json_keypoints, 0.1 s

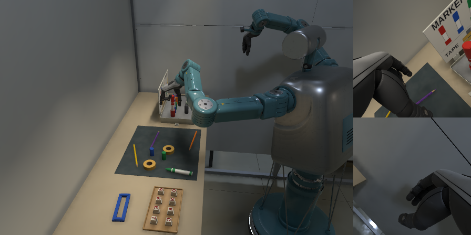R 521 -60 361, 0 0 -100, 81 -58 0, 29, tips 15 25 125, 21 69 125, 4 69 125. L 568 442 178, 1 -1 -100, -75 -66 0, 55, tips 15 1 124, 15 -96 126, 6 -44 74. Base. Camera -389 1133 776, 69 -53 -50, -61 -79 -1
{"right": {"points": [521.0, -60.4, 481.3, 501.2, -46.0, 361.3, 541.4, -74.7, 361.4], "thumb": [15.1, 24.7, 124.6], "index": [20.9, 69.4, 125.4], "middle": [4.4, 68.7, 125.4]}, "left": {"points": [567.2, 442.9, 298.3, 539.8, 417.3, 178.3, 596.1, 467.2, 178.4], "thumb": [15.4, 0.5, 124.4], "index": [14.9, -95.6, 126.2], "middle": [6.1, -43.9, 74.3]}, "base": [0.0, 0.0, 0.000]}

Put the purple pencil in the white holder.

{"right": {"points": [521.0, -60.3, 481.4, 501.2, -45.9, 361.4, 541.3, -74.4, 361.4], "thumb": [15.1, 24.8, 124.6], "index": [20.9, 69.7, 125.2], "middle": [4.4, 68.8, 125.4]}, "left": {"points": [569.0, 473.5, 260.8, 546.6, 452.6, 140.8, 592.9, 493.2, 140.9], "thumb": [15.3, -10.7, 113.7], "index": [14.9, -86.9, 120.5], "middle": [6.1, -43.8, 74.2]}, "base": [0.1, 0.2, 0.000]}
